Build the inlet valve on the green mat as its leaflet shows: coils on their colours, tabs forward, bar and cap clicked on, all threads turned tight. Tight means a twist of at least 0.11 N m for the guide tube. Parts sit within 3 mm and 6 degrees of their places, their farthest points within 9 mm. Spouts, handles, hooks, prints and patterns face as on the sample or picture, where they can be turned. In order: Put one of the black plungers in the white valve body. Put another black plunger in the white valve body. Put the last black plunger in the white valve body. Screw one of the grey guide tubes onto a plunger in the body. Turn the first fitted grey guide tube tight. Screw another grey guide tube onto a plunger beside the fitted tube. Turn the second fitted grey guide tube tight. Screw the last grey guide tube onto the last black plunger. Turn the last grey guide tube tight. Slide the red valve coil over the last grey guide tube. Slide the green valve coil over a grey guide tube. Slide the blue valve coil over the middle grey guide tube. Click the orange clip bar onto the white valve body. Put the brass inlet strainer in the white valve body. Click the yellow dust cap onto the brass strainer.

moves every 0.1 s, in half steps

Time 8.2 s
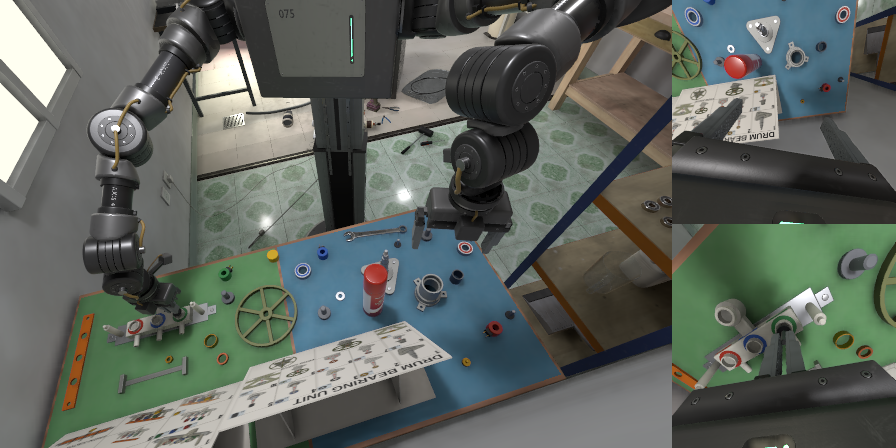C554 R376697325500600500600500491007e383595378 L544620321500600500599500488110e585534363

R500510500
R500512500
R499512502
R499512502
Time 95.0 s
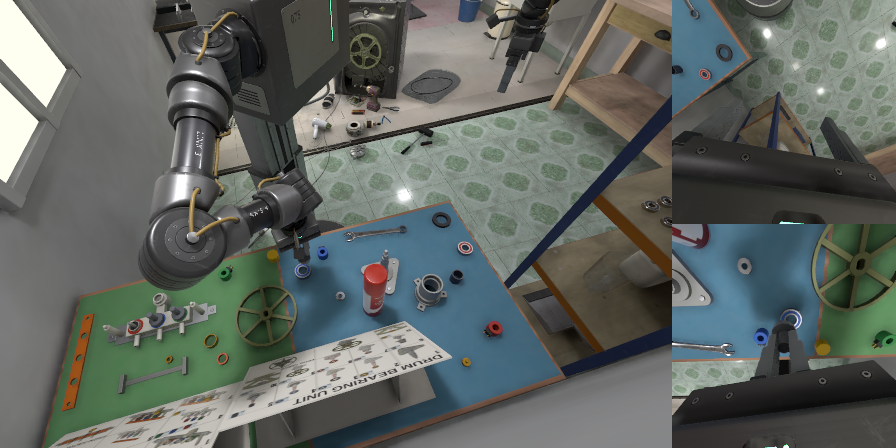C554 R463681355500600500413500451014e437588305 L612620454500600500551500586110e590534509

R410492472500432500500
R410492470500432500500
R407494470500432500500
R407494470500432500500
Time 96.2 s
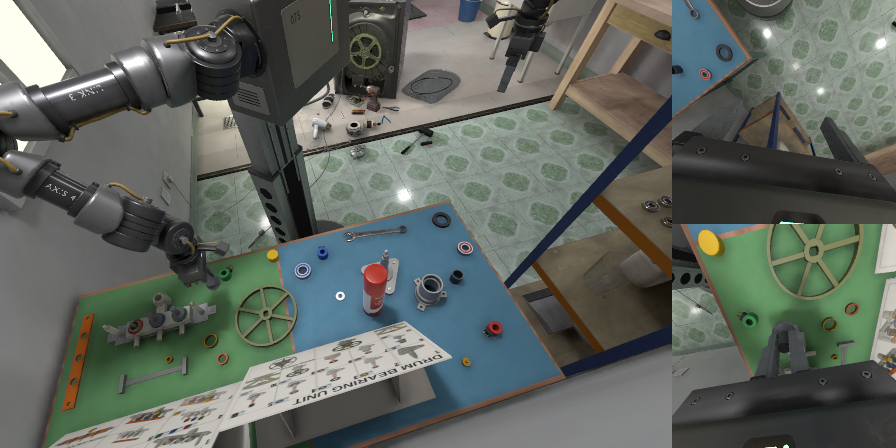C554 R404677336500600500534500406014e365558336 L612620454500600500551500586110e590534509

R386498464500456500500e452468567
R386498464499466502500
R397498467499480502500
R413500471500490500500e508468498
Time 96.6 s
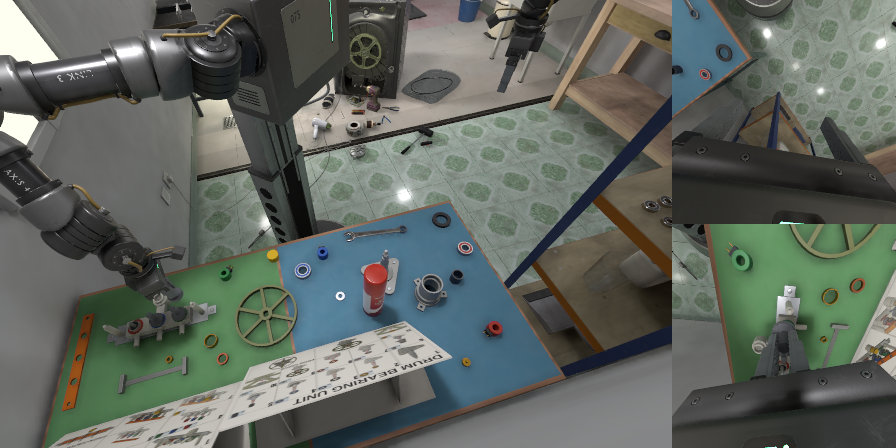C554 R381677328500600500556500417014e358552347 L612620454500600500551500586110e590534509

R425500475e541458458
R416502471e555466439
R396506465e547490446
R390510464e536512454
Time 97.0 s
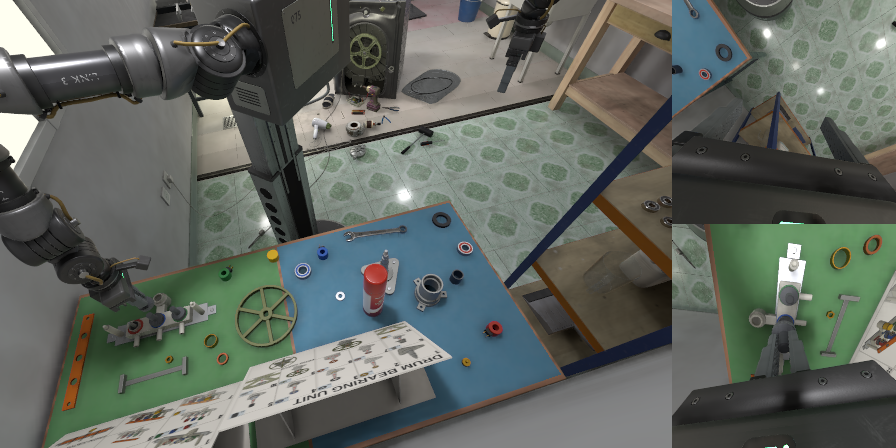C554 R362677322500600501557500418014e367546338 L612620454500600500551500586110e590534509

R399514468e530532457
R428522477497500501500e525542461
R463530489e523548465
R487534491e537552456
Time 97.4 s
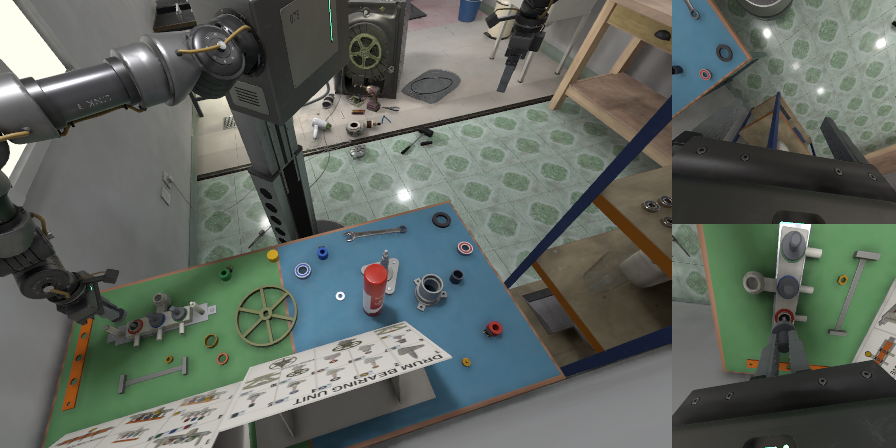C554 R347682317500600500557500418014e372554330 L611619454500600500551500586110e590534509

R494534494e554562445
R497536501e553570451
R501536503e537562470
R501526503
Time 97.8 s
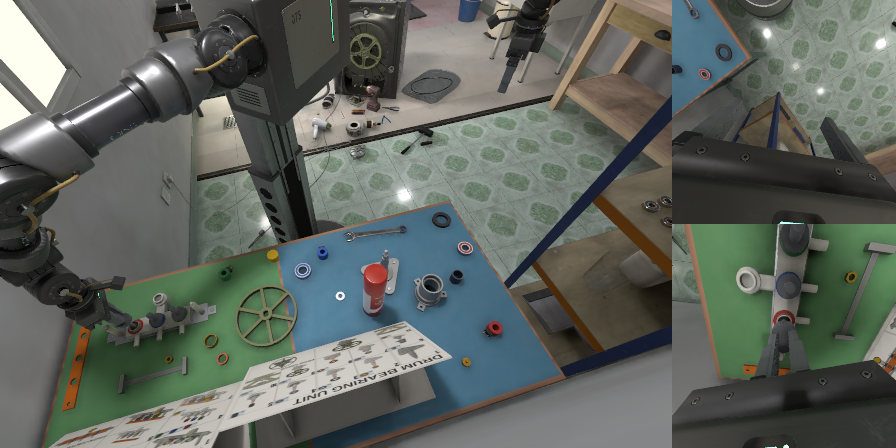C554 R346689317500600500557500418014e382568320 L612620454500600501551500586110e590534509

R499512502
hold
hold
hold
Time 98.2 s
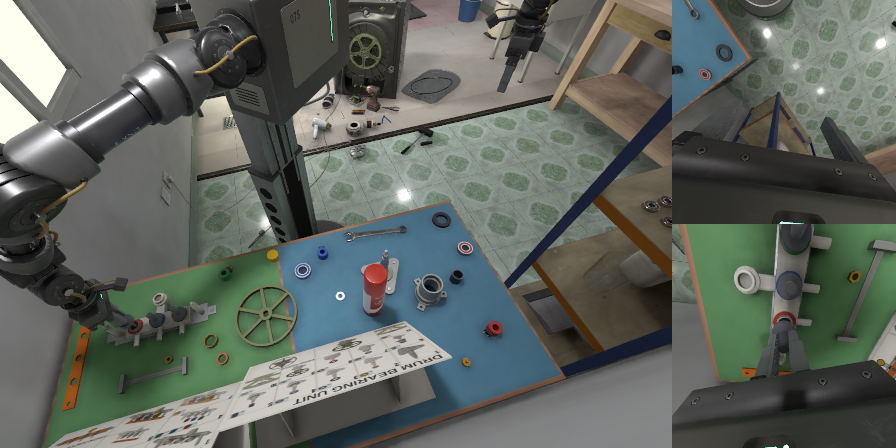C554 R346691317500600499557499418014e383570320 L612620454500600500551500586110e590534509

hold
hold
hold
hold
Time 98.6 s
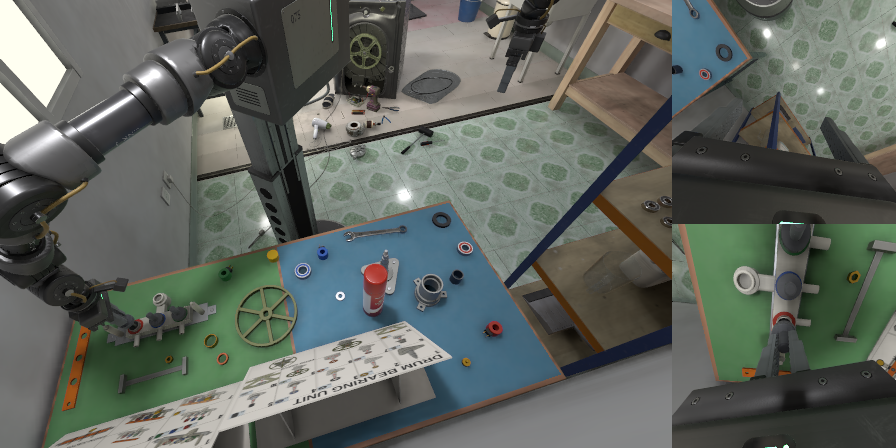C554 R346691317500600499557500418014e383570320 L612620454500600500551500586110e590534509

hold
hold
R501502498
R499504497
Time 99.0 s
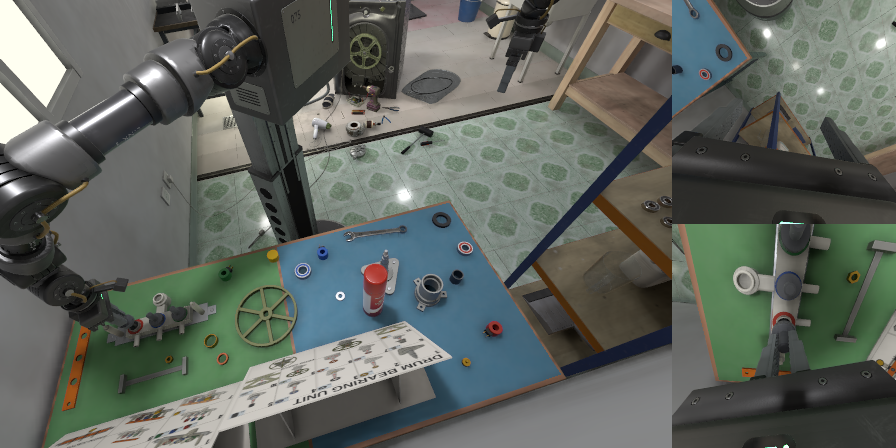C554 R346691317500600499557500418014e383570320 L612620454500600500551500586110e590534509

R498508499
R500510500
R500512500
R500512500
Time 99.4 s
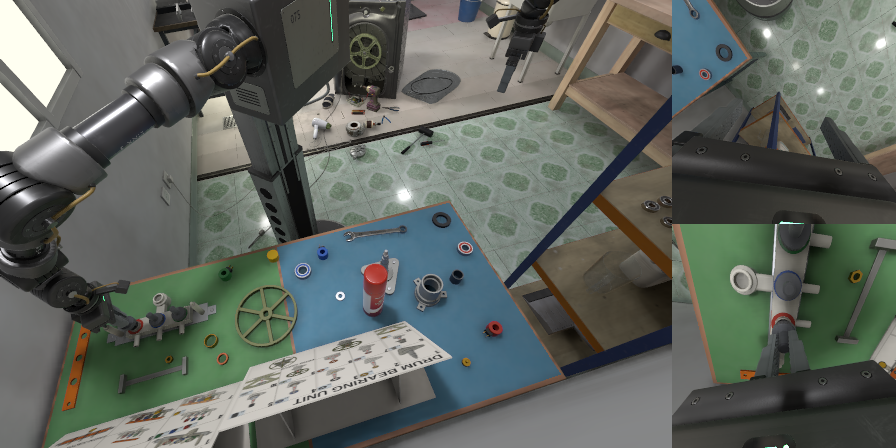C554 R346693317500600499557500418014e384573319 L612620454500600500551500586110e590534509

R499512502
R500512500
R499512502
R500512500
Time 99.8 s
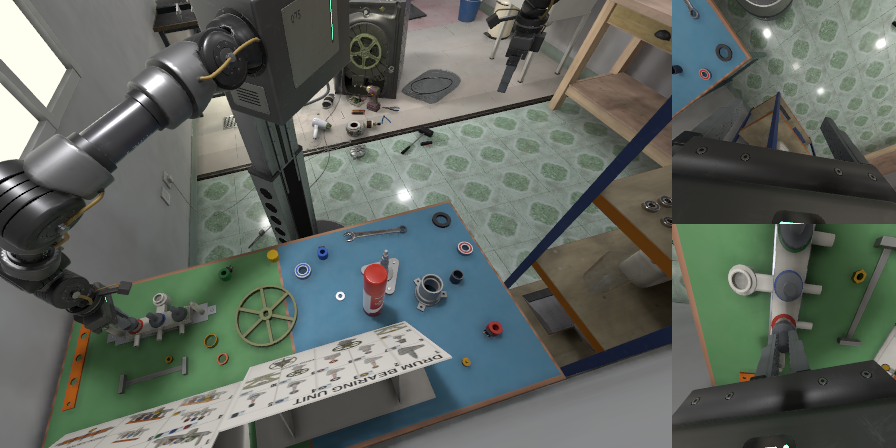C554 R346695317500600499557499418014e385576319 L612620454500600500551500586110e590533509

R500500500
hold
hold
R500500500
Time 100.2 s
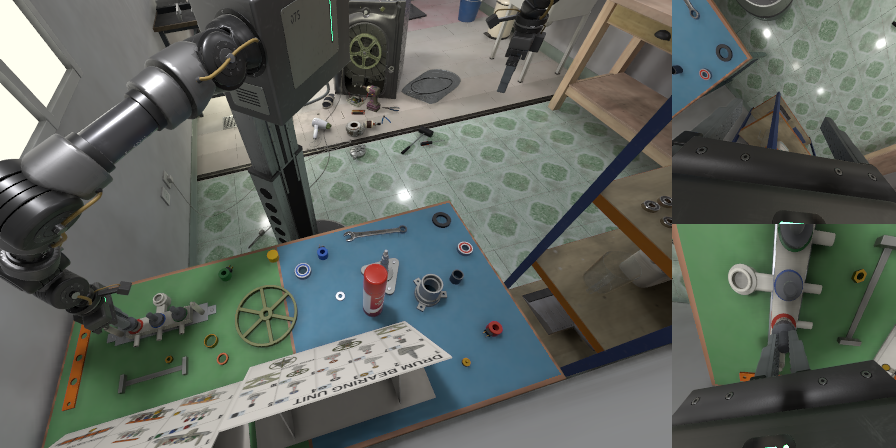C554 R346695317500600500557500418014e385576319 L612620454500600500551500586110e590534509

hold
hold
hold
R502498501503500499500
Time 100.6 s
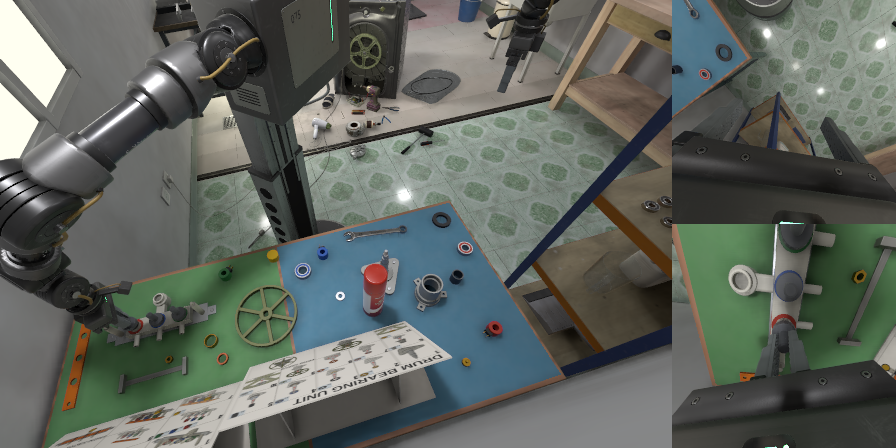C554 R346695317500600500557500418014e385576319 L612620454500600500551500586110e590534509

hold
R500502500
R500506500
R502508501
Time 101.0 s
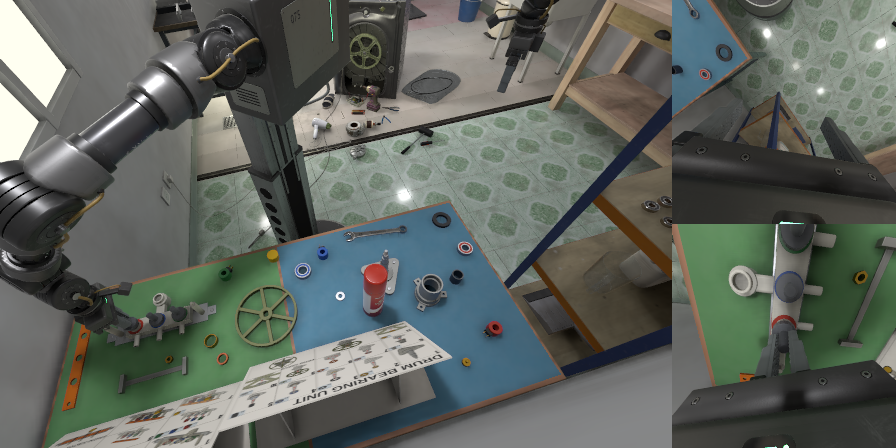C554 R346696317500600501557500418014e385577319 L612620454500600500551500586110e590534509

R500510500
R500512500
R499512502
R499512502e498508504
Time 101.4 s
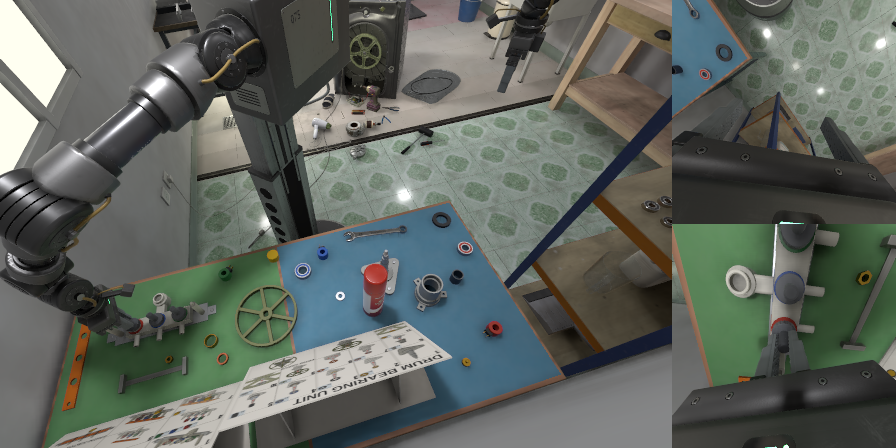C554 R346698317500600501557500418014e386580318 L612620454500600500551500586110e590534509

R500510500
hold
hold
R500502500
hold
